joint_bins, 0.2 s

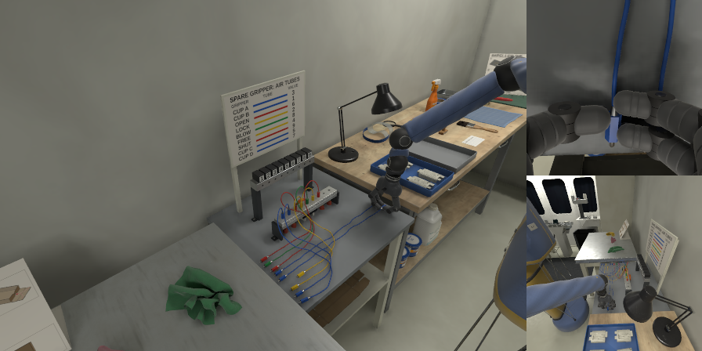R joints 76 58 -114 105 -53 -22 137, 641 -432 6, 12 -2 -99, 99 -9 12, 3, tips 0 -15 158, 15 9 160, -15 13 160. Torso joints 938. Base. Camera 175 684 941, 63 -55 -54, -69 -72 -7

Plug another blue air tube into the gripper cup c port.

131 130 130 132 122 128 131 0 128 128 128 128 128 128 128 127 128 128 128 128 128
